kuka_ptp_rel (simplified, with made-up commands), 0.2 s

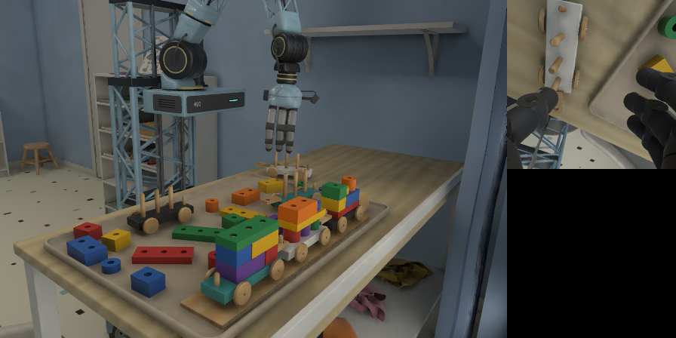R joints -18 24 -23 135 17 27 45, 497 -32 128, -4 -3 -100, 43 -90 0, 73, tips 0 -49 176, 30 56 178, 0 47 178, -30 56 178. Torso joints 485. Base. Camera 1096 -1062 357, -54 80 -26, 82 57 2

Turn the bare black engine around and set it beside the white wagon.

PTP_REL {A1 6.28, A2 -0.47, A3 0.28, A4 -0.21, A5 -1.03, A6 -0.26, A7 -11.19}
GRIP(74.2)
SET_index({index_x 0.0, index_y -1.9, index_z 0.0})
SET_ring({ring_x 0.0, ring_y -1.9, ring_z 0.0})
